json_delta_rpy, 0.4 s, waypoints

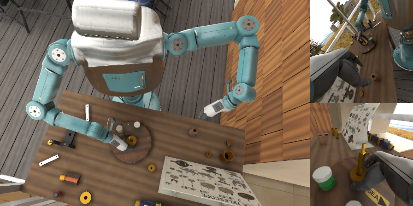R 398 -8 41, -25 49 -83, 89 45 0, 32, tips 16 15 124, 14 79 125, 6 46 62. L 335 381 223, 0 -1 -100, -34 94 -1, 29, tips 15 -17 124, 15 -78 125, 6 -43 74. Base. Camera 577 82 1122, -34 6 -94, 10 99 2

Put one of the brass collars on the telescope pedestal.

{"right": {"position": {"x": 0.8, "y": -0.2, "z": -5.4}, "rotation": {"roll": -0.1, "pitch": -0.1, "yaw": -0.1}, "grip": 0.31, "thumb": {"thumb_x": 0.3, "thumb_y": -1.1, "thumb_z": 0.0}, "index": {"index_x": 0.1, "index_y": 1.0, "index_z": 0.0}, "middle": {"middle_x": 0.0, "middle_y": 0.0, "middle_z": -0.1}}, "left": {"position": {"x": 0.0, "y": 0.0, "z": 0.5}, "thumb": {"thumb_x": -0.2, "thumb_y": -0.3, "thumb_z": -0.2}, "index": {"index_x": -0.2, "index_y": 0.7, "index_z": -0.1}, "middle": {"middle_x": 0.0, "middle_y": 0.0, "middle_z": 0.1}}, "base": {"forward": 0.1, "left": -0.1, "turn_left": 0.0}}
